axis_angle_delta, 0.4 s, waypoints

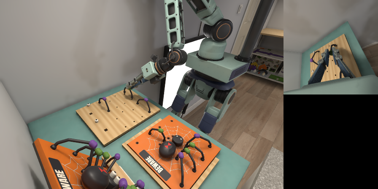R 488 -128 79, 41 -64 -66, -88 -8 -47, 14. Camera 848 439 486, -50 -66 -57, -80 60 2

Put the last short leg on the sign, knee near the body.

position: 0.4 6.1 6.9; rotation: -0.01 0.10 -1.00 3.4; gripper: 0.9
